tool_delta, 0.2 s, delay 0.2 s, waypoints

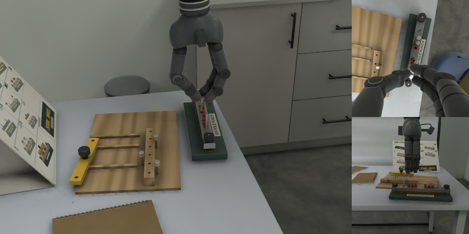R 40 428 888, 6 100 1, 98 -6 19, 1, tips 0 -12 177, 15 10 177, -15 14 179. Camera 553, -2 48 88, 100 3 0

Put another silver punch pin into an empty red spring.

R497507518499499502499t500503499i500500500m500497499
